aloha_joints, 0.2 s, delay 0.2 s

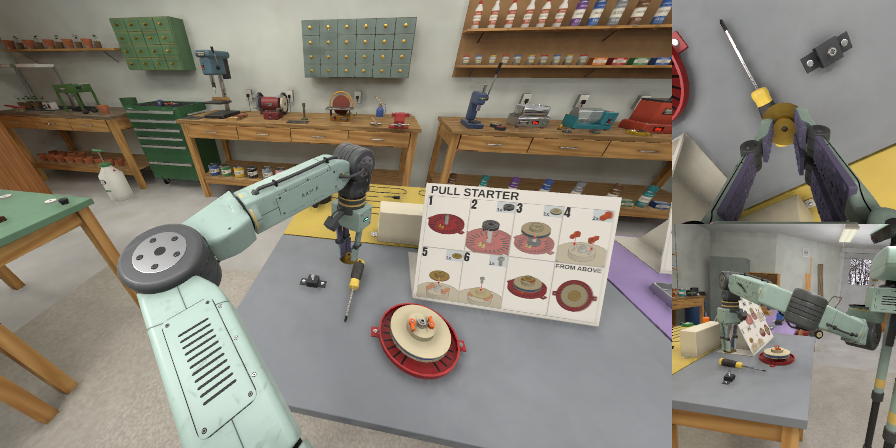R joints -63 106 80 96 -106 -98 -10, 722 116 98, 0 1 -100, 43 90 1, 21. Torso joints 581. Base. Camera 242 23 511, 80 22 -55, 26 -97 0
[-1.104, 1.843, 1.391, 1.676, -1.856, -1.714, -0.172, 0.18, 0.581, 0.000, 0.000, 0.000]

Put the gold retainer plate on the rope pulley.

[-1.108, 1.927, 1.330, 1.952, -1.993, -1.649, -0.774, 0.10, 0.581, 0.000, 0.000, 0.000]
